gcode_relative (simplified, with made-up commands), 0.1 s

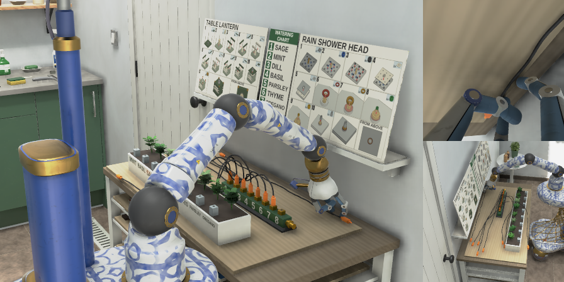R 707 101 865, 30 -1 -95, 95 -1 30, 60, tips 0 28 103, 23 36 148, -22 36 148. Base. Camera -423 -1028 1623, 50 81 -31, 85 -53 0

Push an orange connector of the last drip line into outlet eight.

G91 G1 X-7.8 Y-0.3 Z2.1 A-0.1 B2.0 C-0.1 S25.4
M100 (base) -0.3 -0.2 0.0
